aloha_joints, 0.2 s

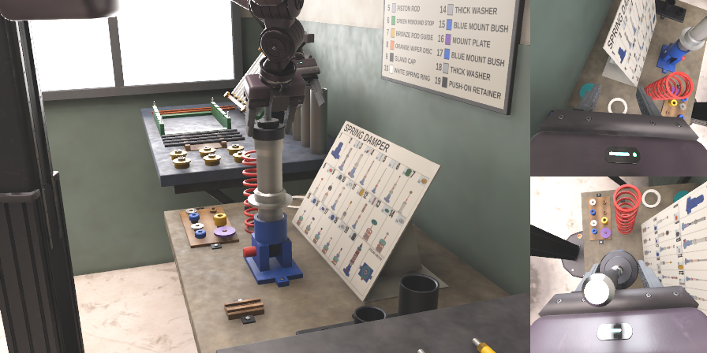R joints 94 32 -125 99 -35 16 -128, 432 -38 317, -13 45 -89, 96 28 0, 68. L joints 69 66 -98 82 -36 20 -131, 545 315 301, 30 -51 -81, -86 -50 0, 66. Torso joints 943. Base. Camera 424 -1138 575, 0 95 -31, 100 -1 -3
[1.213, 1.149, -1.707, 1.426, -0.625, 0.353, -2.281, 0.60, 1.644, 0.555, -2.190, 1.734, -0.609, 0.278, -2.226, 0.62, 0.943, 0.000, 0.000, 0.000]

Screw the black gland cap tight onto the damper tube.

[1.213, 1.149, -1.706, 1.426, -0.625, 0.352, -2.281, 0.60, 1.594, 0.645, -2.136, 1.843, -0.587, 0.065, -1.974, 0.50, 0.943, 0.000, 0.000, 0.000]
